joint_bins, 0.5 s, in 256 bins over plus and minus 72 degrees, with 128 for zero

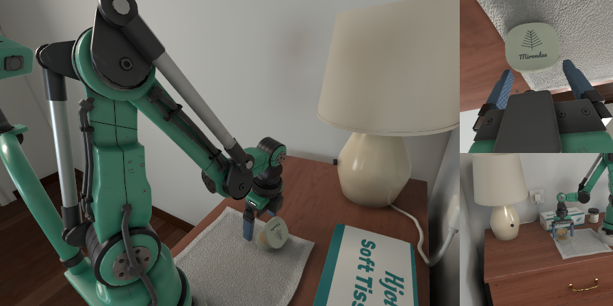R joints 16 16 150 11 92 81, 246 -36 48, 1 19 -98, -99 12 1, 76. Camera -71 -238 406, 69 57 -45, 58 -81 -13

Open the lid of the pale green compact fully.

93 125 114 90 138 121 144
